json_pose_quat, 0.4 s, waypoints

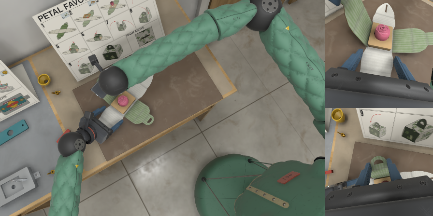R 830 222 903, 46 9 -88, 20 -98 0, 40. L 732 277 821, 16 -76 -64, -98 -20 0, 80. Camera 451 258 1781, 18 -16 -97, -65 -76 0
{"right": {"position": [0.830, 0.222, 0.903], "rotation": [0.025, -0.965, -0.096, -0.242], "gripper": 0.040}, "left": {"position": [0.732, 0.277, 0.821], "rotation": [0.269, 0.702, -0.571, 0.331], "gripper": 0.080}}

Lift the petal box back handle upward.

{"right": {"position": [0.781, 0.212, 0.911], "rotation": [0.035, -0.933, -0.097, -0.344], "gripper": 0.030}, "left": {"position": [0.733, 0.276, 0.820], "rotation": [0.264, 0.707, -0.568, 0.329], "gripper": 0.071}}
